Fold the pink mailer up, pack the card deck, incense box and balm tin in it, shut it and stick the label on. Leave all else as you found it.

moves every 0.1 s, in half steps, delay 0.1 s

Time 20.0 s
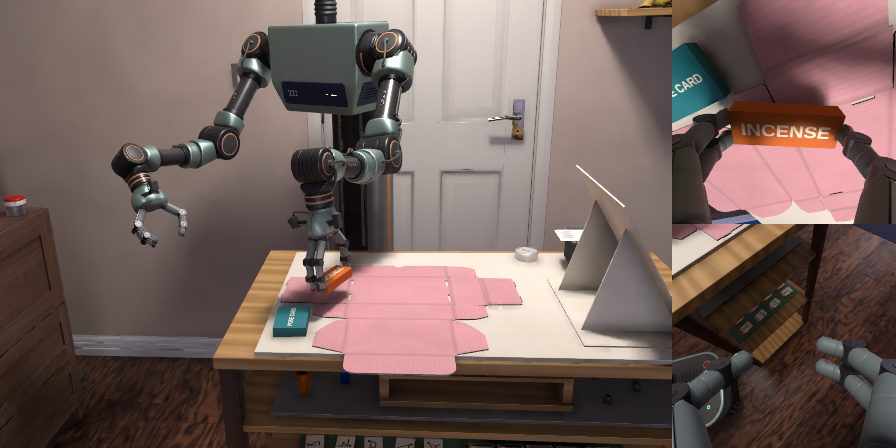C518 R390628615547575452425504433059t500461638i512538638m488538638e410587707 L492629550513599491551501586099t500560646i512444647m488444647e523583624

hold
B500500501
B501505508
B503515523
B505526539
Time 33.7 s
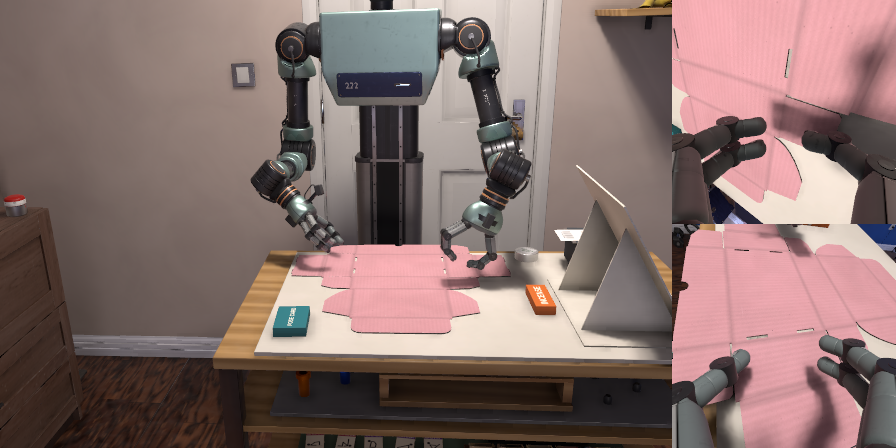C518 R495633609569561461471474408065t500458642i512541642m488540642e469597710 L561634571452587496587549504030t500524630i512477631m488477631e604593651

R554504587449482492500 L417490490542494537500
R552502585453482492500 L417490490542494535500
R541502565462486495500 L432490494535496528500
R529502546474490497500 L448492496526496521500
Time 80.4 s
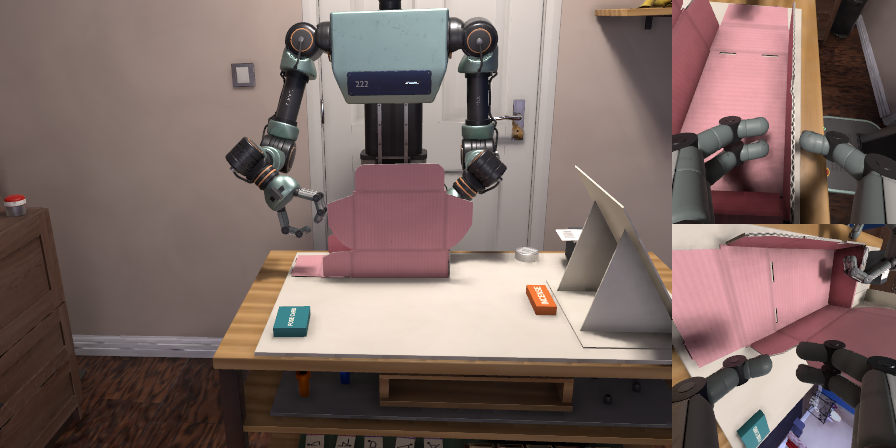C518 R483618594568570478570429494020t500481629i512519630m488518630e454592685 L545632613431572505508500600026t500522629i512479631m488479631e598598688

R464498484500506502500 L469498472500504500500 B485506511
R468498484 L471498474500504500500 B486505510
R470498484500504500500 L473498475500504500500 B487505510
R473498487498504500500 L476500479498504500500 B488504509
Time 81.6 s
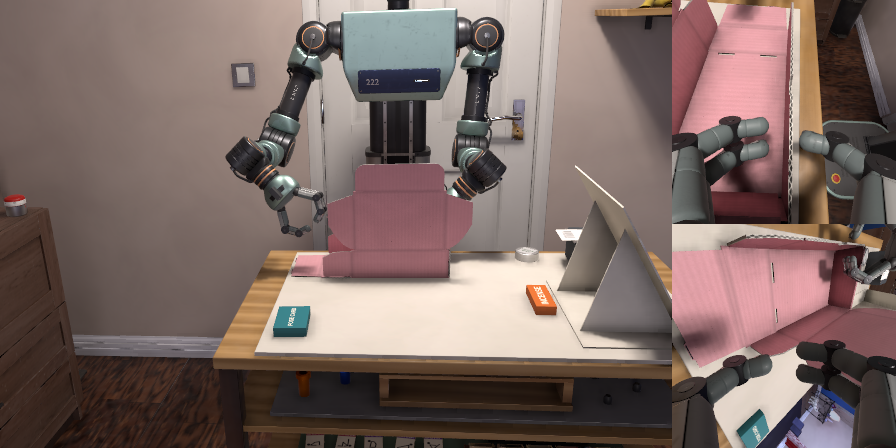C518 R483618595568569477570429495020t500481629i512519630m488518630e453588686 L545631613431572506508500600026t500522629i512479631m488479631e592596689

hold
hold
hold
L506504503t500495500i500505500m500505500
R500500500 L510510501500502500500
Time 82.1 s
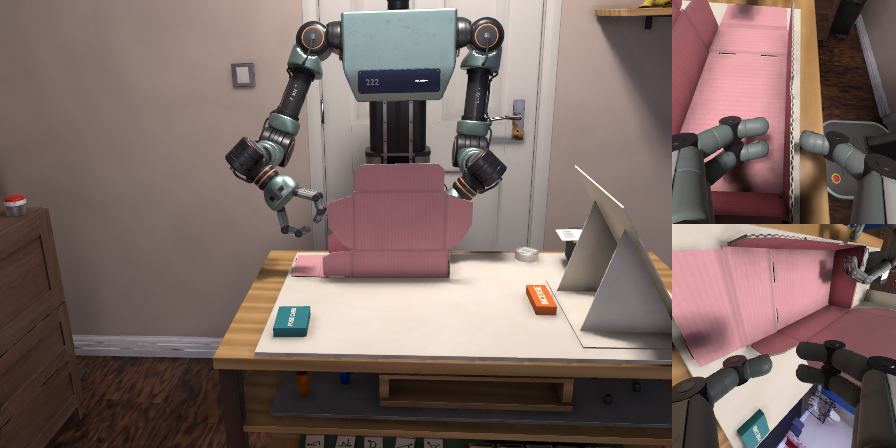C518 R483618595568569477570429494020t500481629i512519630m488518630e453588686 L545631613431572506508500600026t500522629i512479631m488479631e592596689

R497512494498502502500 Li500505500m500505500
R494526485494506503500 Lt500497500i500506500m500505500
R489546475489510505500 L502498502t500497500i500505500m500505500
R482562464487514507500 Li500506500m500505500
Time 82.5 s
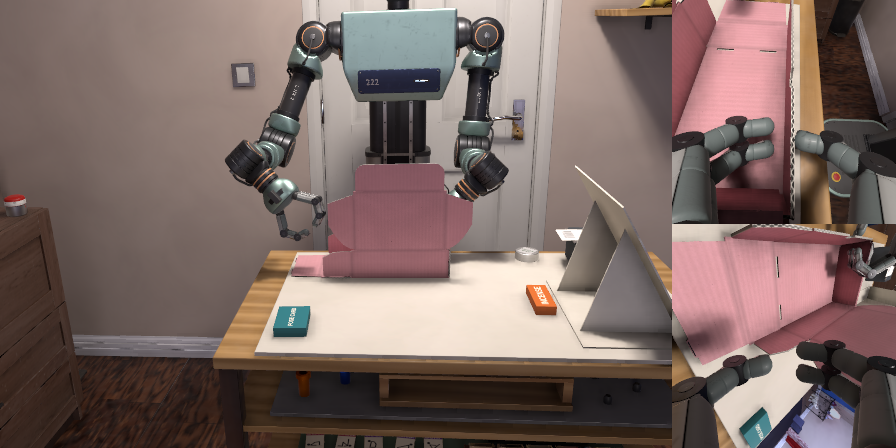C518 R482621593567570475571430495020t500481629i512519630m488518630e454588686 L547633613431572506509500600016t500517630i512484631m488485631e594596688

R483566454487514507500 Lt500497500i500506500m500505500
R487560444487514507500 Lt500496500i500506500m500505500
R498538433491510505500 Lt500496500i500506500m500505500
R512516431 Lt500501500i500505500m500505500
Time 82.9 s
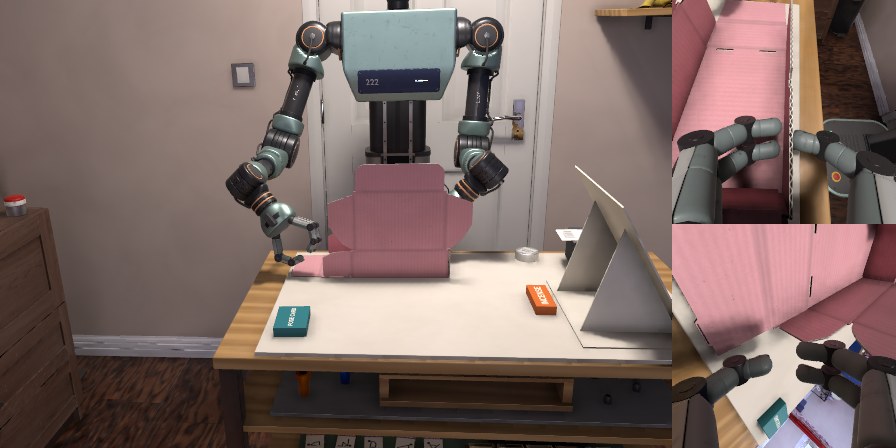C518 R478634583561569463573432494020t500481629i512519630m488518630e458588683 L547633613431572506509500600007t500514630i512491631m488490631e594596689

R540506452 L500504502t500499499i500501499m500501499
R558510487500500502500 L500510502t500495496i500504497m500504497
R545508530 L502512504t500488492i500507494m500507494
R525500559500500502500 L502510504t500487491i500509493m500509493
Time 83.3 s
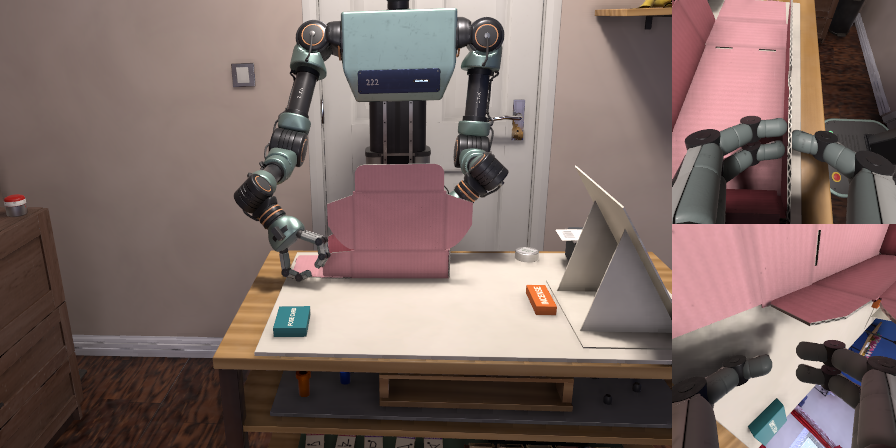C518 R485638573560570461574433494020t500481629i512519630m488518630e465586674 L546634613431572506509500600001t500513629i512495630m488494630e594596689

R520496573500500504500 Lt500489493m500508495
R528496570 L504506502t500488493i500511494m500510495
R545498560502500502500
R561498548502500504500
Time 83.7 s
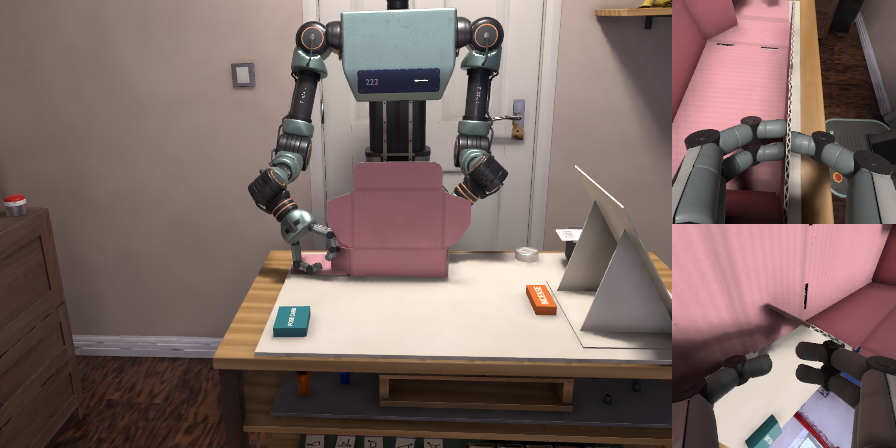C518 R490638586558571460575434494020t500481629i512518630m488518630e467592688 L546635613431572506509501600000t500510627i512495629m488495629e594596689

R571498533
R573498517500500504500
R573498495500500504500
R568498474501500506500
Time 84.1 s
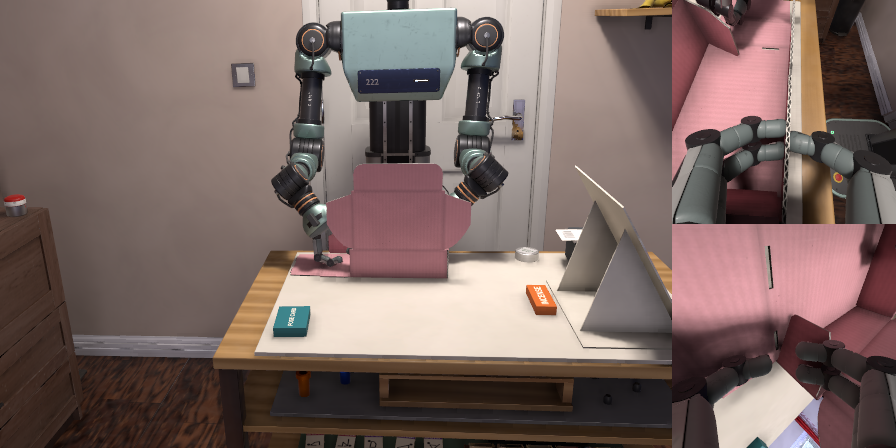C518 R501638593557572460576436493020t500481629i512518630m488518630e477596695 L546635613431572506509501600000t500510628i512495629m488495629e594596688

R553498462
R533498464500498504500
R505498493
R481498522500500498500
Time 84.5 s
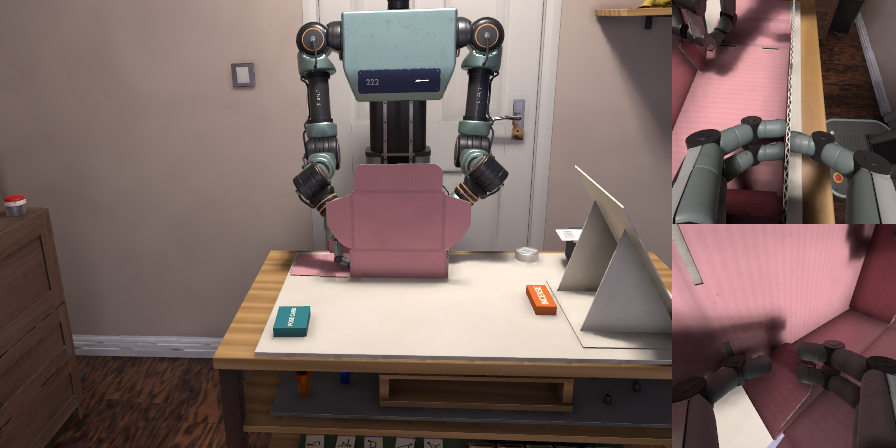C518 R514638587554574461579439493020t500481629i512518630m488518630e487595689 L546635613431572506509501600000t500510628i512495629m488495629e594596688

R455500539500502496500m500501501
R437498537498500496500
R422498525498500496500
R418496514500500496500
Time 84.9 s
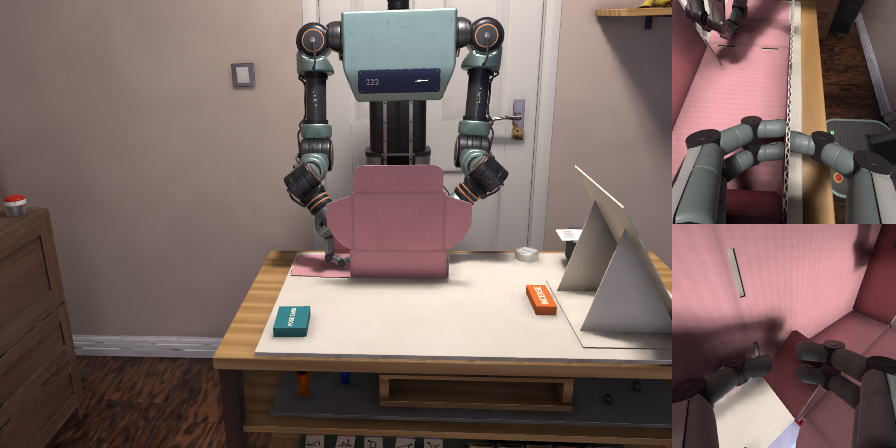C518 R506638592556573460578437493020t500481629i512518630m488518631e480596695 L546635613431572506509501600000t500510628i512495629m488495629e594596688

R415492522504496497500
R421488539508492497500
R443490554517486496500
R467494558523480495500
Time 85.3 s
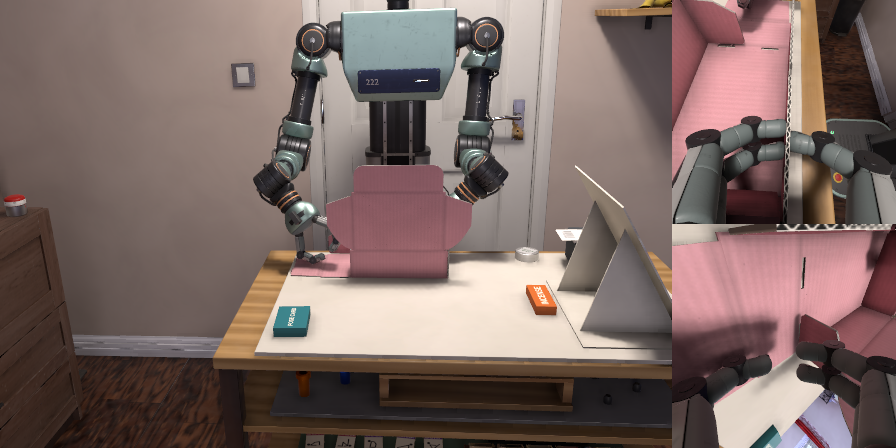C518 R489636598558573464576435493020t500481629i512518630m488518631e463594698 L546635613431572506509501600000t500510628i512495629m488495629e594596688

R481496560525476495500
R485496561527476495500
R488496565525478497500
R496496570523480497500
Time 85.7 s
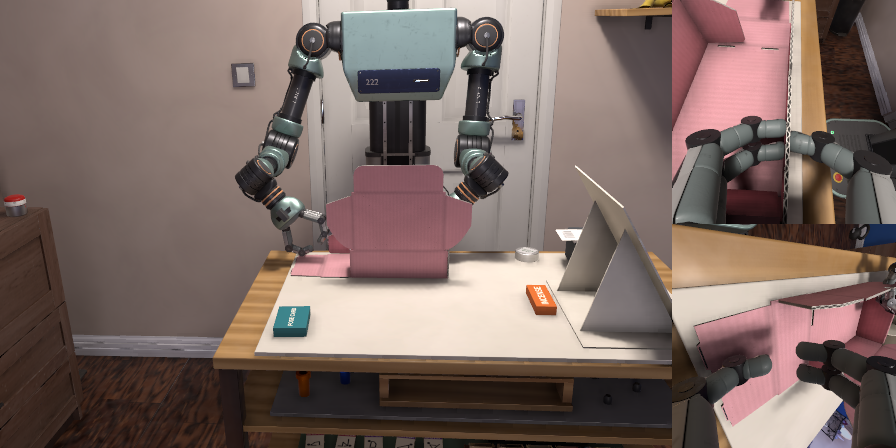C518 R483636611565575486575434494020t500481629i512518630m488518631e455591698 L546635613431572506509501600000t500510628i512495629m488495629e594596688

R509498576514488498500
R526498572506494499500
R547506544
R560512507
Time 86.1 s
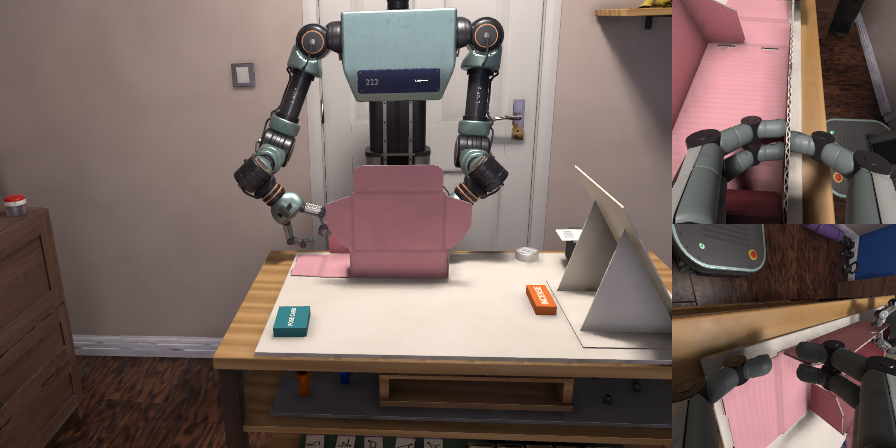C518 R483635624567574500574433493020t500481629i512518630m488518631e453591705 L546635613431572506509501600000t500510628i512495629m488495629e594596688

R542510469502500500500
R515502443
R506496432500500502500
R514496431500500504500m500499499
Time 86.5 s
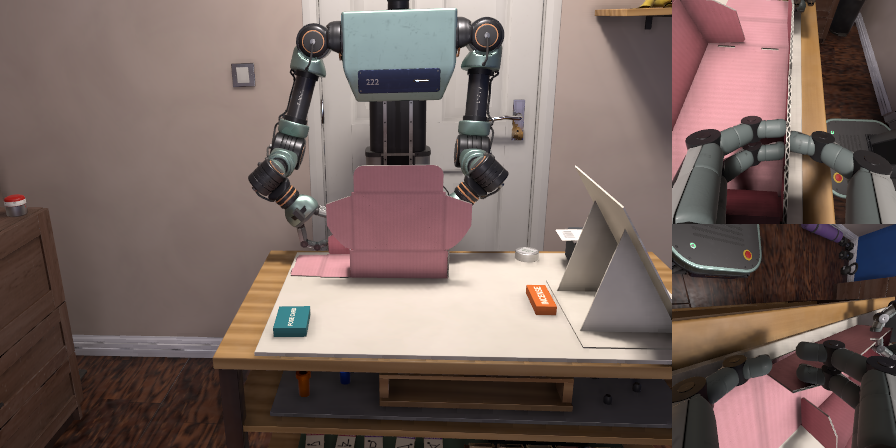C518 R492637622567574501574433493020t500481629i512518630m488519631e461594700 L546635613431572506509501600000t500510628i512495629m488495629e594596688

R532496437
R547498445500500504500
R559498459499500506500
R566498474501500506500
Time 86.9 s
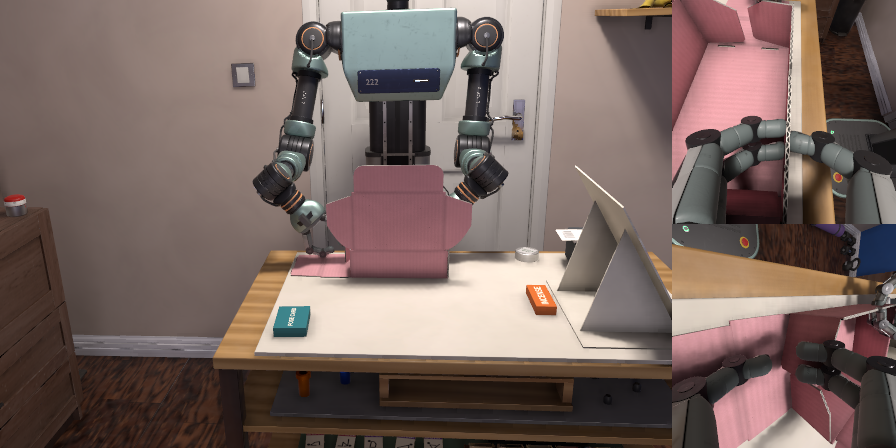C518 R497637608566575501575435494020t500481629i512518630m488517630e469593686 L546635613431572506509501600000t500510628i512495629m488495629e594596688

R569500494501502506500
R567498512499502506500
R553498528
R535498530500500504500
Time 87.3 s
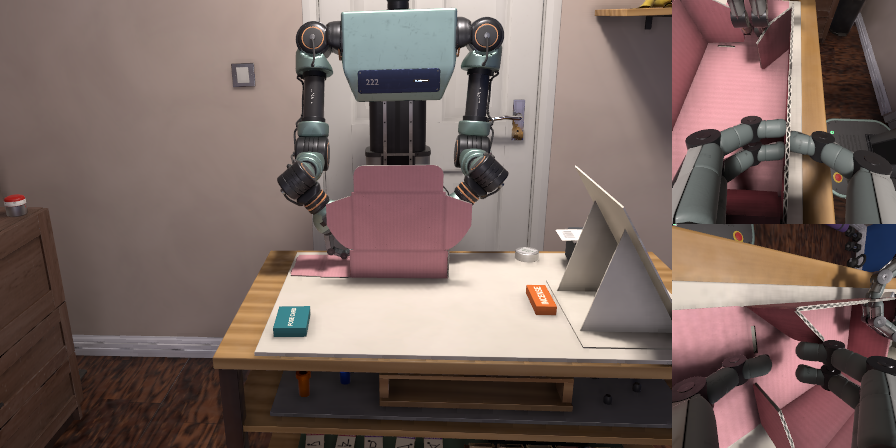C518 R509637605563578502578437493020t500481629i512518630m488517630e481593684 L546635613431572506509501600000t500510628i512495629m488495629e594596688

R503500506500500500500i500500501
R476500479
R443498473500500496500
R423498483501500494500
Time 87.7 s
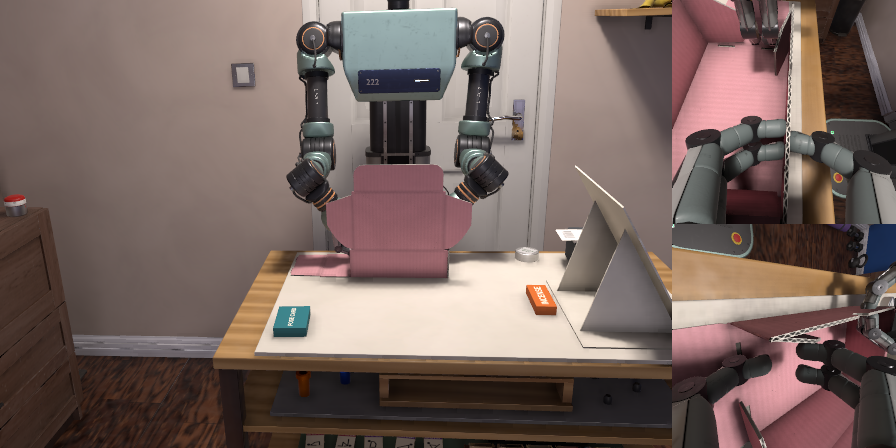C518 R513637607562579501578438493020t500481629i512518631m488518630e483594686 L546635613431572506509501600000t500510628i512495630m488495629e594596688

R412496496
R409492501498500500500
R412494498499500510500
R423498491499500522500i500500499 Lt500488494i500512493m500511494
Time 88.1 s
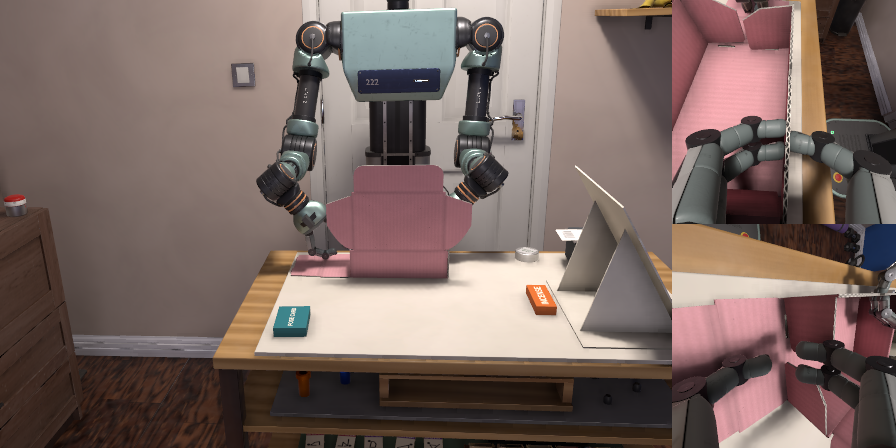C518 R495636605564577501577436493020t500481629i512518631m488518630e468591683 L546635613431572506509501600000t500510628i512495629m488495629e594596688

R439502489498502532500
R457504493498502536500
R468506496497502538500
R468506494499502540500
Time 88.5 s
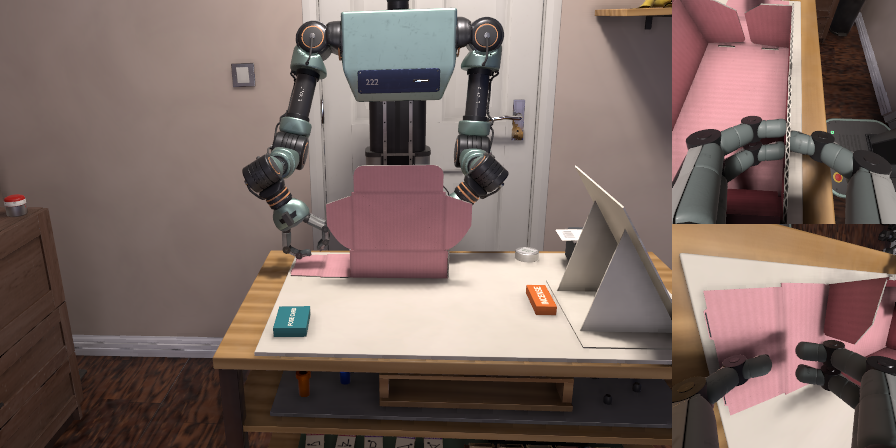C518 R481637603548588500588452493020t500481629i512518630m488517630e464590682 L547635613431572506509501600000t500510628i512495630m488495629e594596688

R466508494499502538500
R468506494498502536500
R480504498499502522500 L502508504
hold
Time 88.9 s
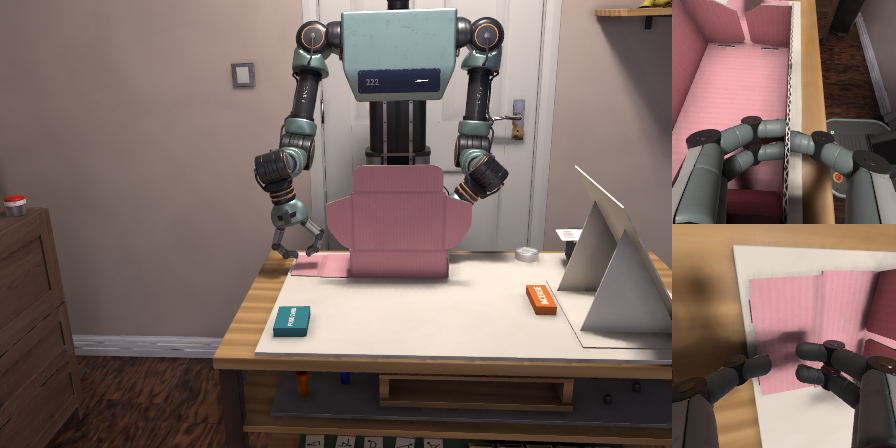C518 R474639602523597499597477492020t500481629i512518630m488517630e469591681 L547635613431572506509501600000t500510628i512495630m488495630e594596688

R500498500500500502500
hold
hold
R499512508500504500500t500496500i500504500m500505500
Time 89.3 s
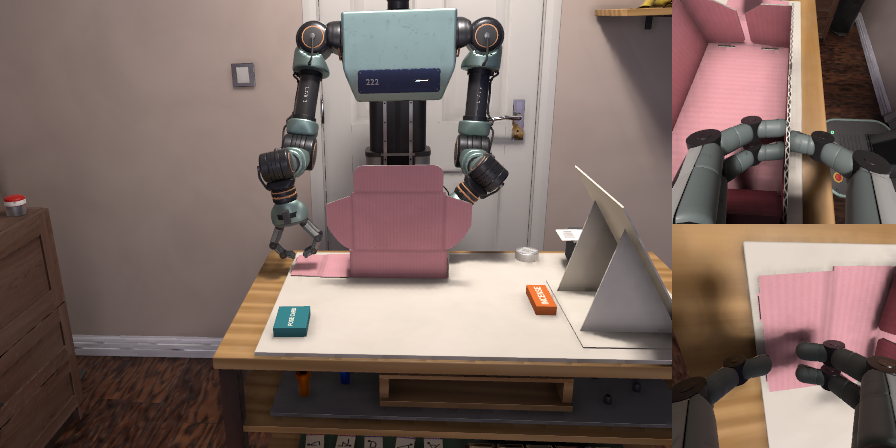C518 R473639601519598498598481492020t500481629i512518630m488518630e470591681 L547635613431572506509501600000t500510628i512495630m488495630e594596688

R498524514500506500500t500495500i500505500
R499526512
R502518504
R508510501
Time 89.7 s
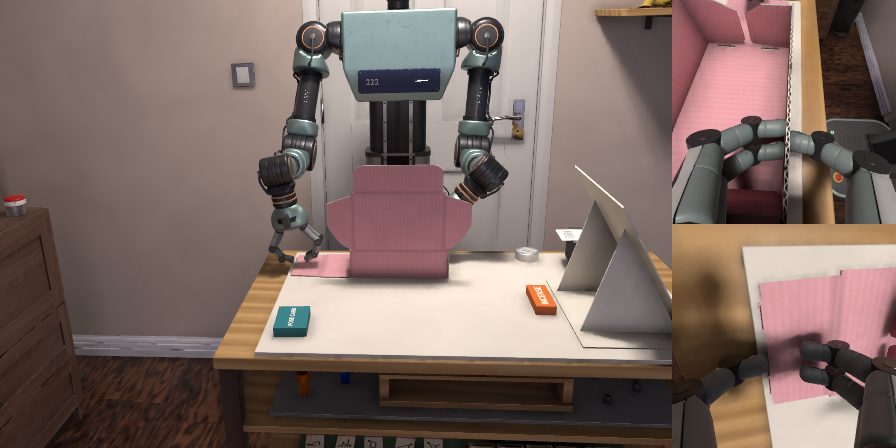C518 R472643603519598498598481489027t500477629i512521630m488521630e470592683 L547635613431572506509501600000t500510628i512495630m488495630e594596688

R512502499
R516498500
R516498500
R514500500m500501501
